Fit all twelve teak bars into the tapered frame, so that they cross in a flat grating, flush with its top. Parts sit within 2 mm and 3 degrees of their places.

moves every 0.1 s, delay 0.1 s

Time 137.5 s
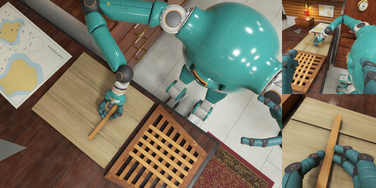C573 R467755302464575444408482535015t500483646i512518646m488513647e454694400 L592678285418538543546498589126t500575645i512426647m488426647e664725247

Rt500505499
Rt500506498m500492497
hold
hold
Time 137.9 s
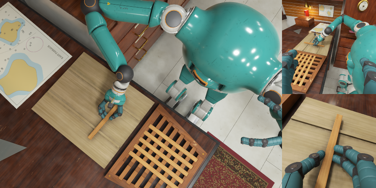C573 R467755302464575444408482535014t500484646i512518646m488513647e454694400 L592678285418538543546498589126t500575645i512426647m488426647e664725247

R500492500
R501483498
R506479490500497500500
R512480481500493500500
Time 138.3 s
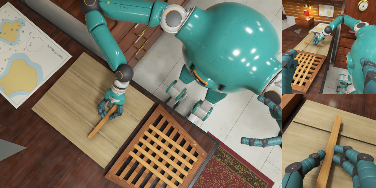C573 R467750301465575444408483535014t500484646i512518646m488513647e454692399 L592678285418538543546498589126t500575645i512426647m488426647e664725247

R516486476500488499500
R517493475501484499500e498497486
R515496476501482499500
R515498477500481498500
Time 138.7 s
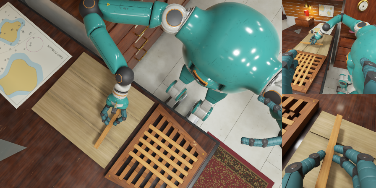C573 R475745290479576438402483513014t500484646i512518646m488513647e454691393 L592678285418538543546498589126t500575645i512426647m488426647e664725247

R515500477500480498500
R514499477500481498500
R514499477500481498500
R514499477500481499500
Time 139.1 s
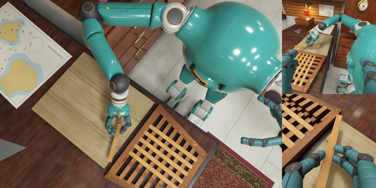C573 R481745281497577436402486487014t500484646i512518646m488513647e454692387 L592678285418538543546498589126t500575645i512426647m488426647e664725247

R514500477501481499500
R514500477501481498500
R514500477500481498500
R514500477500481499500
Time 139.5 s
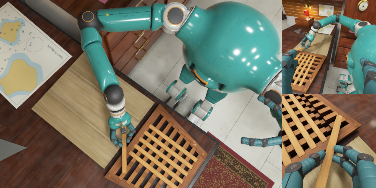C573 R489745270520577440411489456014t500484646i512518646m488513647e454694377 L592678285418538543546498589126t500575645i512426647m488426647e664725247

R514500477500481499500
R514501477500481499500
R514501476501481499500
R515501476501482499500
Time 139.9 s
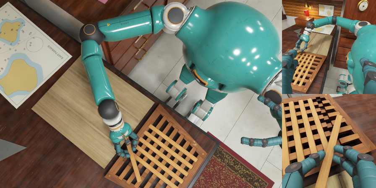C573 R495745262536577447424491435014t500484646i512518646m488513647e457699364 L592678285418538543546498589126t500575645i512426647m488426647e664725247

R515501475500482499500
R514502476500481499500
R515502476501481499500
R515502475501482499500
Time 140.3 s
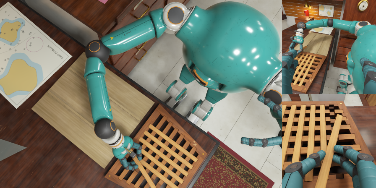C573 R503745252551577461445494417014t500484646i512518646m488513647e465704347 L592678285418538543546498589126t500575645i512426647m488426647e664725247

R516503473500484500500
R517504473500488500500
R515506478500493500500
R510507485
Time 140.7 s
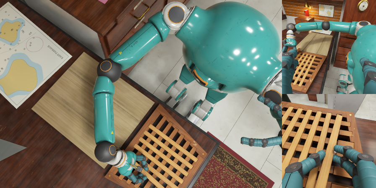C573 R511747240559576474465495406014t500484646i512518646m488513647e478705331 L592678285418538543546498589126t500575645i512426647m488426647e664725247

R504506492
hold
hold
R500500500500500500500
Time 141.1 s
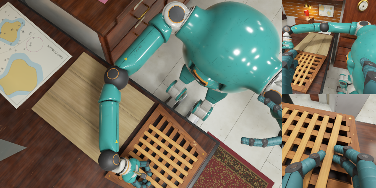C573 R512749238559576474465495406014t500484646i512518646m488513647e480706329 L592678285418538543546498589126t500575645i512426647m488426647e664725247

R500500500
hold
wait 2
R500502500500498498500
R500505500500497496500
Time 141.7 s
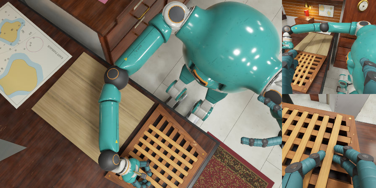C573 R512749238560576475466495406014t500484646i512518646m488513647e481706328 L592678285418538543546498589126t500575645i512426647m488426647e664725247

R500506500500498496500
R500504500
R501502500
R502501499
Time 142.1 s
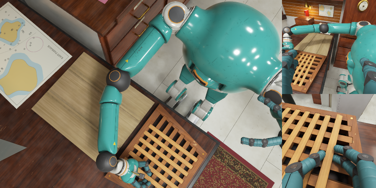C573 R513751238564573476468497405014t500484646i512518646m488513647e482708327 L592678285418538543546498589126t500575645i512426647m488426647e664725247

R501502499
R500502500499500499500
R500502499
R499501498
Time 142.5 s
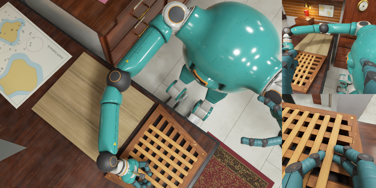C573 R513751238564573475468496405014t500484646i512518646m488513647e482708327 L592678285418538543546498589126t500575645i512426647m488426647e664725247

hold
R500500499498500501500t500500499m500498499
R500500500496500503500m500497499
R501500501495500504500t500502499m500496498
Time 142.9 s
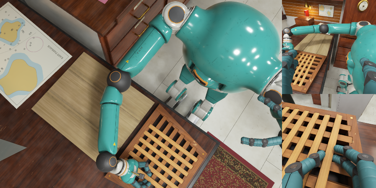C573 R513752237563573474468494405015t500483646i512518646m488512647e481709328 L592678285418538543546498589126t500575645i512426647m488426647e664725247

R501501502494500505500t500504499m500495498
R501501502494500504500t500506499m500494498
Rt500507499
R500500500499500501500
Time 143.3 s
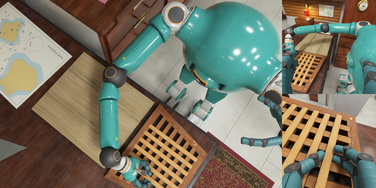C573 R513752238559574468468484406014t500483646i512518646m488513647e477709332 L592678285418538543546498589126t500575645i512426647m488426647e664725247

hold
hold
Rt500500499m500498499
Rt500500499m500499500
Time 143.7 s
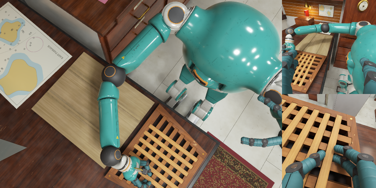C573 R513752238558574467468484406014t500484646i512518646m488513647e477709332 L592678285418538543546498589126t500575645i512426647m488426647e664725247

R500497500t500499500i500501500m500501500
R500495500t500499500i500503500m500502500
R500495500t500498500m500503500
Rt500498500i500501500
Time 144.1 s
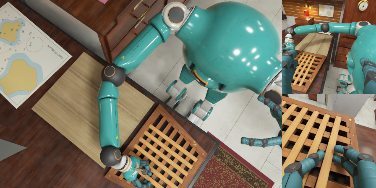C573 R513750238558574467468484407019t500482646i512520647m488515647e477708332 L592678285418538543546498589126t500575645i512426647m488426647e664725247

Rt500498500i500498500m500504500
Rm500503499
R500499500t500497499i500501500m500505499
R500491501t500489499i500511500m500512499
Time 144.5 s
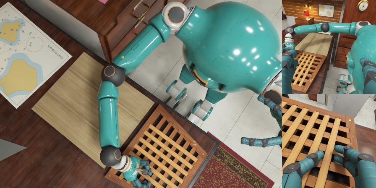C573 R513750238558574467469484406021t500480646i512519646m488518647e477708332 L592678285418538543546498589126t500575645i512426647m488426647e664725247

R501481502t500484500i500516500m500516500e495487502
R502472506t500487500
R503466511
R506463521
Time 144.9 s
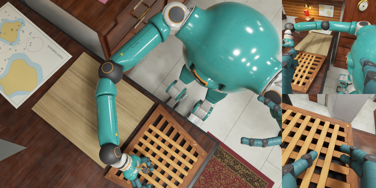C573 R513739241558575467469484406050t500466646i512533647m488533647e474702335 L592678285418538543546498589126t500575645i512426647m488426647e664725247

R509464529
R509470531
R508477528
R506483522
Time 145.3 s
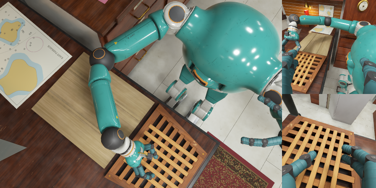C573 R517725254558575467468483407052t500465645i512534647m488534647e466696345 L592678285418538543546498589126t500575645i512426647m488426647e664725247

R504488516500499499500
R503494508
R501499502
hold
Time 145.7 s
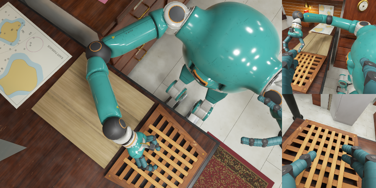C573 R518723257558574467469483406052t500465645i512534647m488534647e464695348 L592678285418538543546498589126t500575645i512426647m488426647e664725247

hold
R500500500
hold
hold
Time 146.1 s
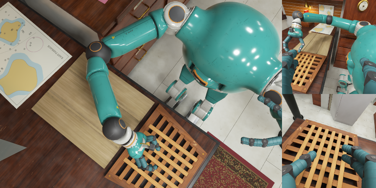C573 R518723257558574467469483406052t500465645i512534647m488534647e464695348 L592678285418538543546498589126t500575645i512426647m488426647e664725247

hold
hold
hold
hold
